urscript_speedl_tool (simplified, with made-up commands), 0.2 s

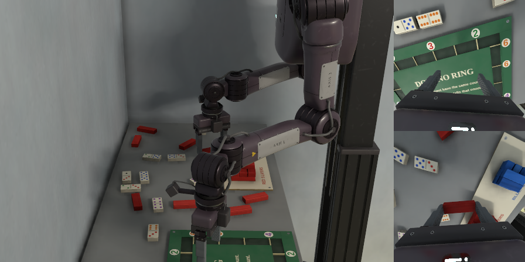R 49 740 1498, 0 100 0, 91 0 42, 74. L 30 737 970, 0 100 0, 36 0 93, 90. Base. Camera 813, 0 41 91, 100 0 0

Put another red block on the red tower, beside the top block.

right: speedl(in_tool([-0.204, 0.093, -0.022, 0.00, 0.01, 0.76]), a=5)
right: rq_move(106)
left: speedl(in_tool([0.000, 0.000, 0.000, 0.00, 0.00, 0.00]), a=5)
left: rq_move(47)
set_base([0.000, 0.000, 0.00])
